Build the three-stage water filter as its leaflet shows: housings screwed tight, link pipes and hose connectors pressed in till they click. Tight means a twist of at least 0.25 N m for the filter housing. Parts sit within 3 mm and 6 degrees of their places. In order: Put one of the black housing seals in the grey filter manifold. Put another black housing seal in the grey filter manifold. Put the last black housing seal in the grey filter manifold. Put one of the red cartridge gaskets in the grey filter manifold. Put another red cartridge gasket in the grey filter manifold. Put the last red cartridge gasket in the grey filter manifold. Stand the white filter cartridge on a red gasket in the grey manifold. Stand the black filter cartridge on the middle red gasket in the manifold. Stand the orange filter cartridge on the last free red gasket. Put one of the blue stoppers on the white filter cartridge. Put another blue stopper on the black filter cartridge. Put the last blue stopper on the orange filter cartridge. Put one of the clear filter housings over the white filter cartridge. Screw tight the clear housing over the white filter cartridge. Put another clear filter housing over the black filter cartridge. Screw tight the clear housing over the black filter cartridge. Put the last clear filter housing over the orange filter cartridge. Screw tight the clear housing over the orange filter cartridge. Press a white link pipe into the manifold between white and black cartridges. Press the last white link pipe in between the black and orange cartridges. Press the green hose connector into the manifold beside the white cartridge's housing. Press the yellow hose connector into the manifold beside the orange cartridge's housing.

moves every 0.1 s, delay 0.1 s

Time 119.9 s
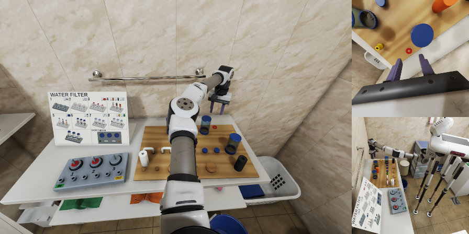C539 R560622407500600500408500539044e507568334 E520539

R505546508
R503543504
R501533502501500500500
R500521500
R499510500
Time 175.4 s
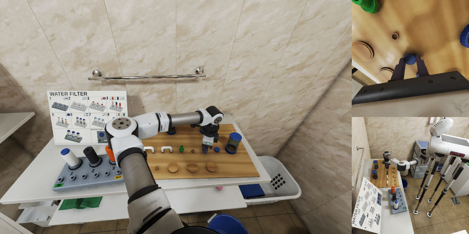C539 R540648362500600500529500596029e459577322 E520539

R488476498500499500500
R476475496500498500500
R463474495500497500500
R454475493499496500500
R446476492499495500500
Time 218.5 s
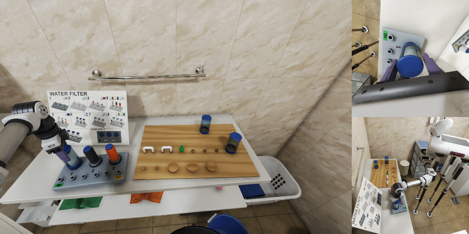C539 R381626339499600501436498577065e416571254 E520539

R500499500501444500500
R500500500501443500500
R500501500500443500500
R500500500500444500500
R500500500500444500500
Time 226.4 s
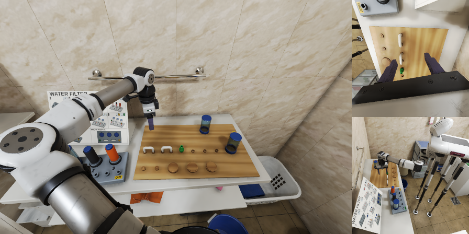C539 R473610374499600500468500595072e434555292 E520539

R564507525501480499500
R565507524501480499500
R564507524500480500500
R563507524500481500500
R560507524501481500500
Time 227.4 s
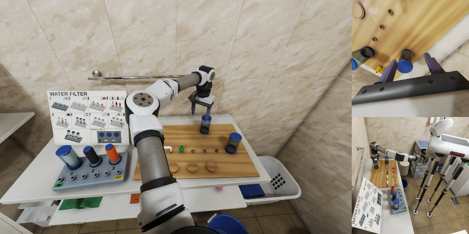C539 R536617397500600499415500553072e478558327 E520539

R518503507501494500500
R509501504
R503500502500499500500
hold
hold
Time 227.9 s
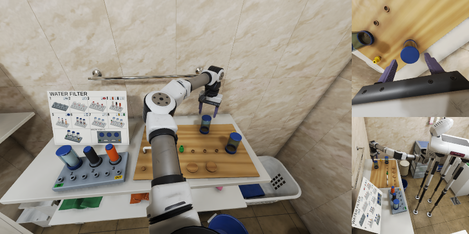C539 R545618401500600500411500545072e488560331 E520539

hold
hold
hold
R499500500
hold
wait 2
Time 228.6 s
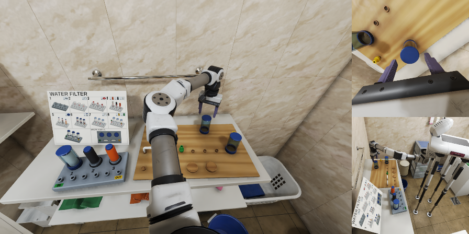C539 R545618401500600500411500545072e487560330 E520539

R501506500
R502513500
R502518500
R501519500
R500518500
R500517500
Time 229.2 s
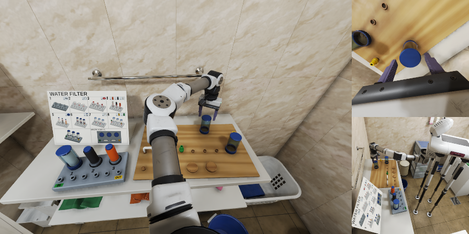C539 R545625401500600500411500545072e487563331 E520539

R500515500
R500511500
R500506500
R500503500
hold
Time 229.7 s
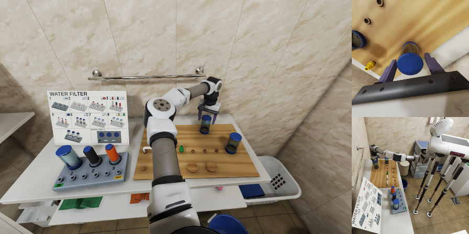C539 R545632401500600500411500545072e487566332 E520539

hold
R500500500500500500476
hold
hold
hold
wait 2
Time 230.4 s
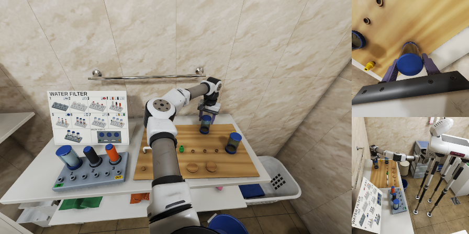C539 R545632401500600500411500545055e487566332 E520539

hold
hold
hold
R500500500500500500490
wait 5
R500492499
R498483499500499500500
R489477495500493500500
R478476491500486500500
R467476485500478500500
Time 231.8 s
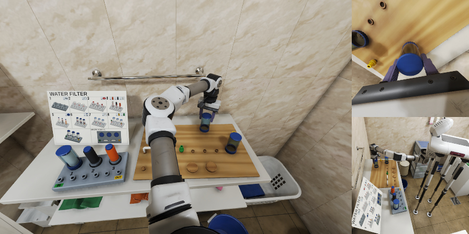C539 R544626400500600500409500541055e485563331 E520539

R460477481500473500500
R454478477500469500500
R450479473499465500500e455482471
R447480470499463500500e452490468
R445481469499462500500e451499466
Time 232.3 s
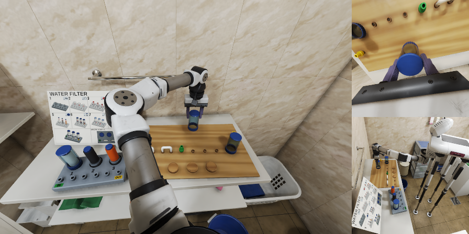C539 R522614390500600500400500492055e464552319 E520539

R444482469499461501500e453499462
R444484468499461500500e458496459
R445484468500461500500e460500457
R444485468500460500500e464498454
R444486468499460500500e470493453
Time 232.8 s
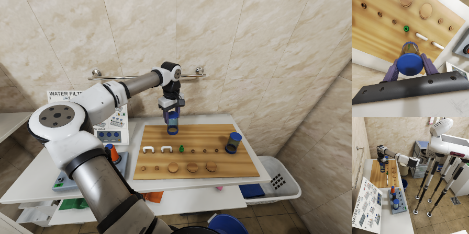C539 R493605373501600501429501430055e440551299 E520539

R444487469499460500500e472500453
R443487470499460500500e476503454
R442489471499461500500e481498453
R441489473500461500500e487492454
R440490475500460501500
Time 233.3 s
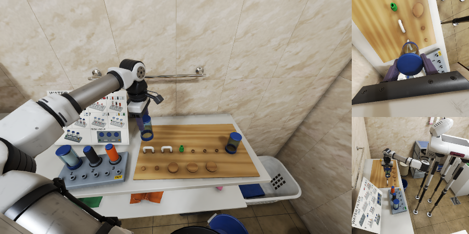C539 R463599357502600501494501400055e426550274 E520539

R439492477500460501500e490504464
R439493479500461500500e490510469
R439496483500462500500
R441498486499463500500
R445501489500465501500
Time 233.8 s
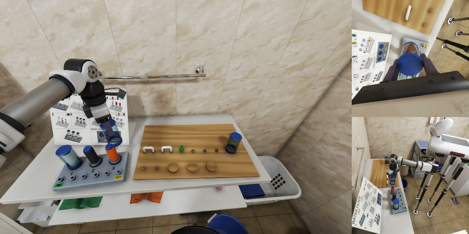C539 R431595346501600502561501421055e422550255 E520539

R449504492500469501500
R458506496500474501500
R467508498500480500500
R479506499500487500500
R489504499500493501500
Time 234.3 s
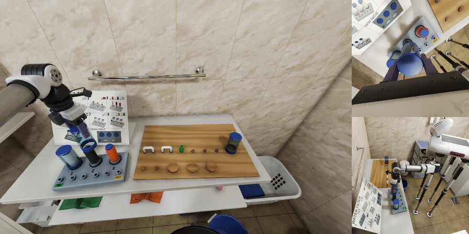C539 R406597342500600502593501463055e422550252 E520539

hold
hold
hold
hold
R500501501501497499500
R500502501501493499500
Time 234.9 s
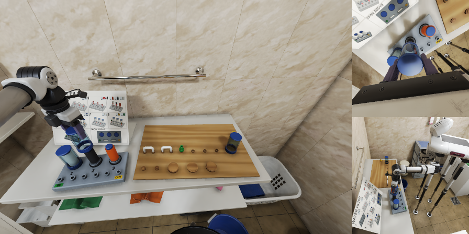C539 R404598342499600502595501469055e421550252 E520539

R500502501500491499500
R500503501500492500500
R500508501
R500514500500498500500
R500522500
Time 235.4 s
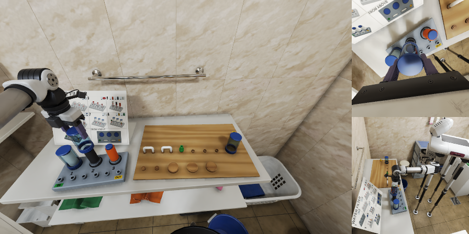C539 R404600342500600503598501480055e421551252 E520539

R500529500
R501530500e494518498
R500527500501500500500e495516497
R500522500
R500517500
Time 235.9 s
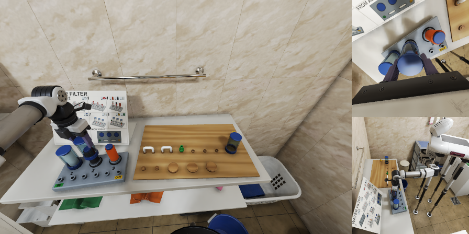C539 R404614342500600503598500481055e419558251 E520539

R500511500
R500507500
hold
hold
hold
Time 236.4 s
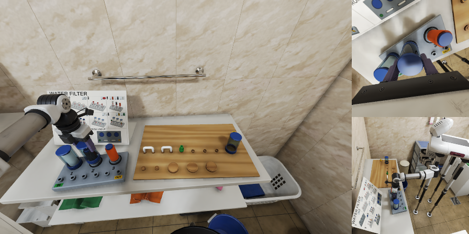C539 R403620342500600503598501481055e418560251 E520539

R501504499500502500500
R501508498500504500500
R500511499
R500510500
R500507500
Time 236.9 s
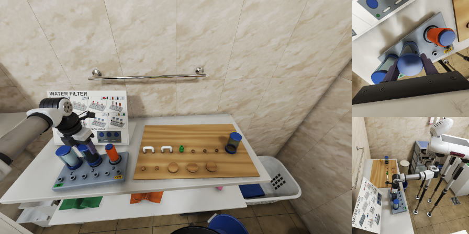C539 R404623342500600503597501478055e418561250 E520539

R500503500
hold
hold
R500503500500523500500
R500503500500546501500
R501503500500556501500
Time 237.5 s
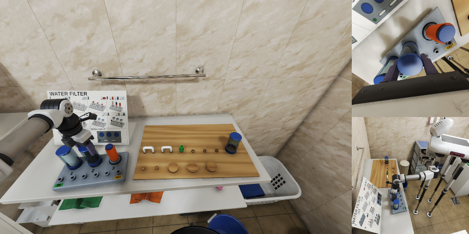C539 R403624342500600503591501457055e418562250 E520539

R501503500500557501500
R501503500501558502500
R501503499501558502500
R502503499501557502500
R502503499502557502500
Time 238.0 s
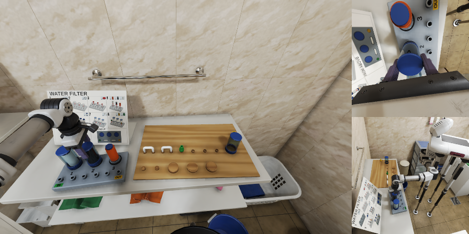C539 R403624342501600502511501401055e417566251 E520539

R502503498502558501500
R502502498502558501500
R502502497502558501500e498510494
R502502496502558500500
R502502496501557500500
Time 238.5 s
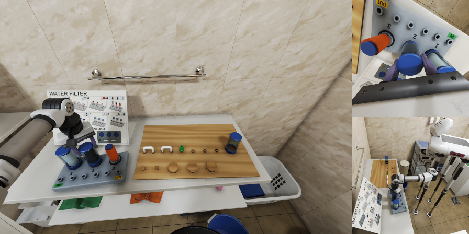C539 R403624343499600502420501440055e417569251 E520539

R501502496501557500500
R501502496500557500500
R500502495500557501500
R499502495500557501500
R499502495500557501500
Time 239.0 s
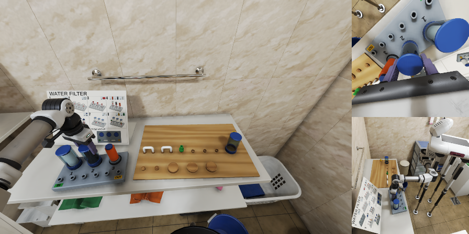C539 R404624343500600503408499538055e416572251 E520539

R498502495500557502500
R498502496501557502500
R497501496501557502500
R497501497501557503500
R496501497502557503500
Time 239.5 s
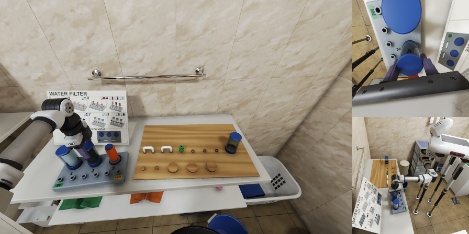C539 R404624342502600502486499599055e416573251 E520539

R496501498502557502500
R496501499503557502500
R497501499503553502500
R497501500503534501500
R497501500502514500500
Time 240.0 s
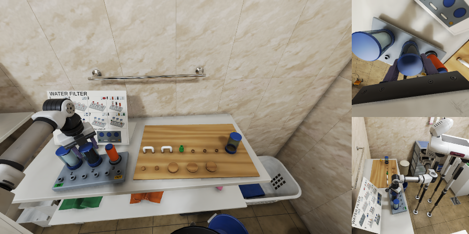C539 R404624342500600501574499567055e416574251 E520539

hold
hold
R498501500502500500514
R498501500502500500510
hold
hold
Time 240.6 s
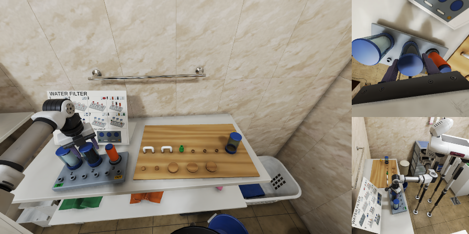C539 R404625342500600502578499563067e416575251 E520539

R500500500501496500500
R500500500500477499500
R500500501500456499500e500502500
R500500501500445499500
R500500501500443499500
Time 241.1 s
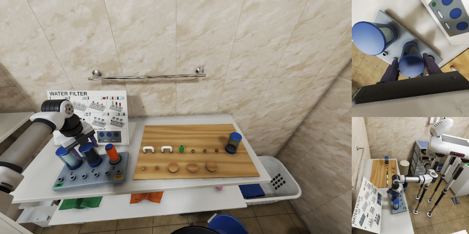C539 R404625342500600503545498589065e416575251 E520539

R500500500500443499500
R501500500500443499500
R500500500500443499500
R500500500500443499500
R500500500500443499500
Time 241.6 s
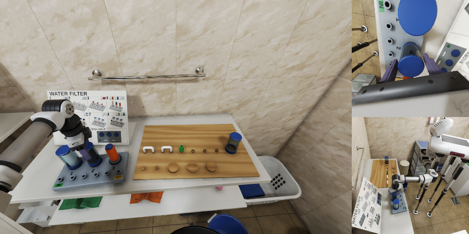C539 R404625342500600503446498584065e416574250 E520539

R500500501500444499500
R500500501500444499500
R501500500500443499500
R501500500500443499500e500499500
R500500500500443499500
